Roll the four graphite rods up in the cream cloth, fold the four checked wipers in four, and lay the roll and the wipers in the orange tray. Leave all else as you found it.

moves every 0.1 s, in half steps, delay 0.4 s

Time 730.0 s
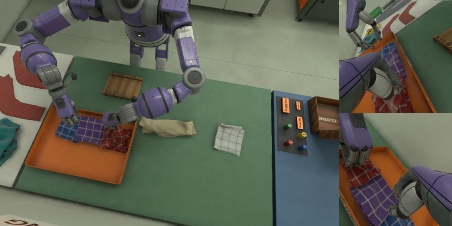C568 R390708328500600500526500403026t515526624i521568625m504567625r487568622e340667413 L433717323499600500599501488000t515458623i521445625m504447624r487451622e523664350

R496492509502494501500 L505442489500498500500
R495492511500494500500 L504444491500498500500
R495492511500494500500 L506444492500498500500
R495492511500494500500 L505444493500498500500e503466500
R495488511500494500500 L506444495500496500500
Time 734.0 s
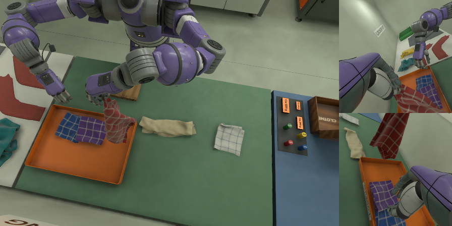C568 R385687346500600500557500418026t515526624i521568625m504567625r487568622e334656427 L443636318476597498597524506000t515457623i521445625m504447624r487451622e531631354

hold
hold
hold
hold
hold
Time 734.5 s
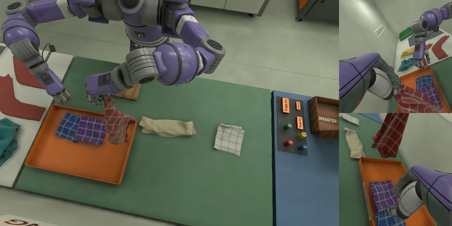C568 R385687346500600500557500418026t515526624i521568625m504567625r487568622e334656427 L443636318476597498597524506000t515457623i521445625m504447624r487451622e531631354

hold
hold
hold
hold
hold
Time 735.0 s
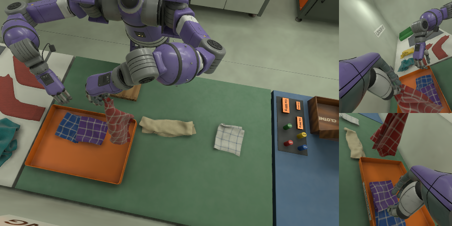C568 R385687346500600500557500418026t515526624i521568625m504567625r487568622e334656427 L443636318476597498597524506000t514457623i521445625m504447624r487451622e531631354

hold
hold
hold
hold
hold
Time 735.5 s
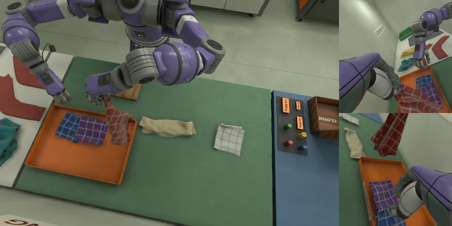C568 R385687346500600500557500418026t515526624i521568625m504567625r487568622e334656427 L443636318476597498597524506000t515457623i521445625m504447624r487451622e531631354

hold
hold
hold
hold
hold
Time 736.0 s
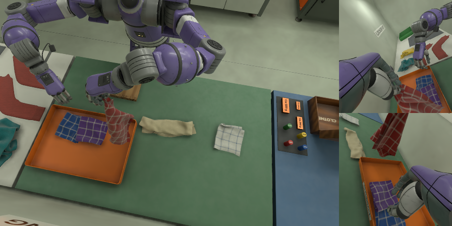C568 R385687346500600500557500418026t515526624i521568625m504567625r487568622e334656427 L443636318476597498597524506000t514457623i521445625m504447624r487451622e531631354

hold
hold
hold
B498503500
B494508500
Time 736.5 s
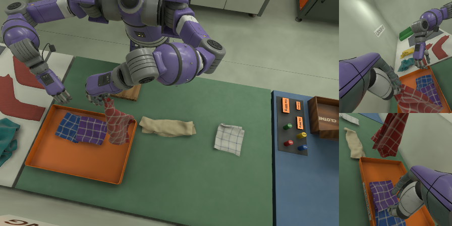C568 R385687346500600500557500418026t515526624i521568625m504567625r487568622e334656427 L443636318476597498597524506000t515457623i521445625m504447624r487451622e531631354

B489513499
B485518499
B481523499
B477527499
B474531499
B472533499
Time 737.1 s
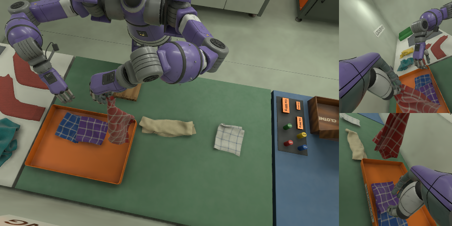C568 R390687349500600500557500418026t515526624i521568625m504567625r487568622e340656430 L448636321477597499597524506000t515457623i521445625m504447624r487451622e536630357

B470536499
B469538498
B469539498
B469539498
B469537499
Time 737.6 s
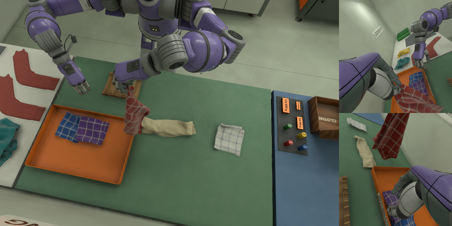C568 R410687361500600500556500417026t515526624i521568625m504567625r487568622e358656441 L468636333476597499597524506000t515457623i521445625m504447624r487451622e554630367

B469536499
B471534499
B474531499
B477529499
B481524499
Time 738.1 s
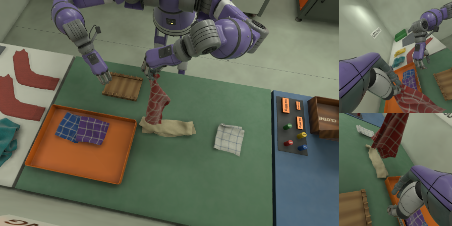C568 R432687374500600500556500417026t515526624i521568625m504567625r487568622e380656455 L490636346476597499597524505000t515457623i521445625m504447624r487451622e576631379

B484520499
B488515499
B492510500
B496505500
hold
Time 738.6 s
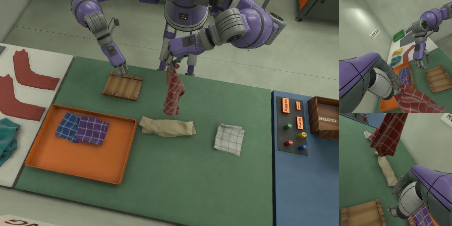C568 R446687382499600500555500417026t515526624i521568625m504567625r487568622e396656464 L504636353476597499597524505000t515457623i521445625m504447624r487451622e592631388

hold
hold
hold
hold
hold
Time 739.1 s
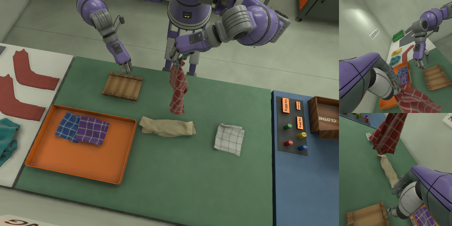C568 R448687383500600500555500417026t515526624i521568625m504567625r487568622e399656466 L506636355476597499597524505000t515457623i521445625m504447624r487451622e595631389

hold
hold
hold
hold
hold
